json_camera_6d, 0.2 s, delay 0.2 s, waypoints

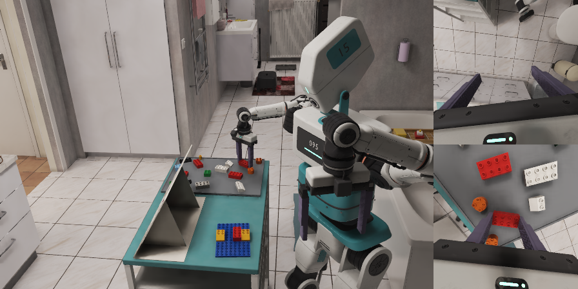R 143 91 2050, 6 90 44, -68 -28 67, 62. L 273 202 961, 6 90 44, 99 -10 7, 128. Base. Camera 1016, -6 -90 -44
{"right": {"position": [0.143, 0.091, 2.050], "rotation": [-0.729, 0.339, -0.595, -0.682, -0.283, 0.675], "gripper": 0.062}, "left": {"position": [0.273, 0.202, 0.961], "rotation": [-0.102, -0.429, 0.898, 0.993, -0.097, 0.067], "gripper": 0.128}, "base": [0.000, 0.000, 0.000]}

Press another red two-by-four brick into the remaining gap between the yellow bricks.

{"right": {"position": [0.137, 0.066, 2.015], "rotation": [-0.728, 0.337, -0.597, -0.683, -0.284, 0.673], "gripper": 0.053}, "left": {"position": [0.273, 0.202, 0.961], "rotation": [-0.096, -0.431, 0.897, 0.994, -0.094, 0.062], "gripper": 0.128}, "base": [0.000, 0.000, 0.001]}
